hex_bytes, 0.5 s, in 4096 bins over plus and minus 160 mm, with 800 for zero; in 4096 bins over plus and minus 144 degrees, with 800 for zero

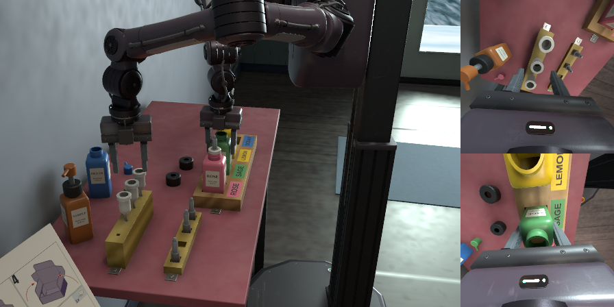R -19 656 1336, 0 100 0, 99 0 -15, 57. L -227 576 1076, 1 100 0, 99 -1 11, 55. Base. Camera 762, 0 45 89, 100 -1 0

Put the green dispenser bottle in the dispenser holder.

80280184A8078038015187FE801819800800800801800800800
